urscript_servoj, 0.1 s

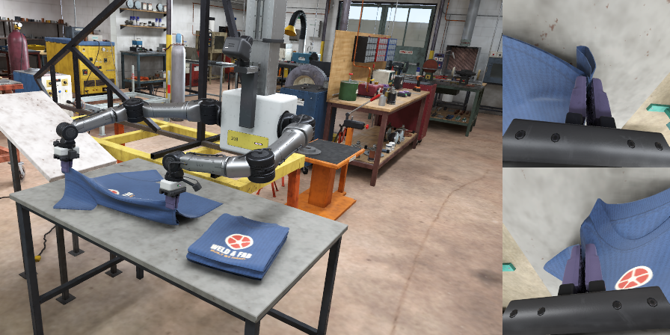R joints 80 72 -94 57 96 -71 -104, 497 -697 106, 10 0 -99, -99 2 -10, 4. L joints 80 5 -93 85 74 -84 -10, 510 -80 106, 10 0 -99, 99 -2 10, 6. Torso joints 320. Base. Camera 1614 826 762, -84 -44 -32, -48 87 7
servoj([1.3967, 1.2621, -1.6461, 1.0027, 1.6814, -1.2371, -1.8224]) # right
rq_move(245) # right
servoj([1.3950, 0.0842, -1.6241, 1.4835, 1.2990, -1.4722, -0.1709]) # left
rq_move(239) # left
set_torso([0.320])
set_base([0.000, 0.000, 0.0000])

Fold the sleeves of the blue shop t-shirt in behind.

servoj([1.4293, 1.3003, -1.6145, 1.0450, 1.6686, -1.2435, -1.8086]) # right
rq_move(252) # right
servoj([1.4315, 0.0823, -1.6053, 1.5025, 1.2901, -1.4895, -0.1633]) # left
rq_move(235) # left
set_base([0.000, 0.000, 0.0002])
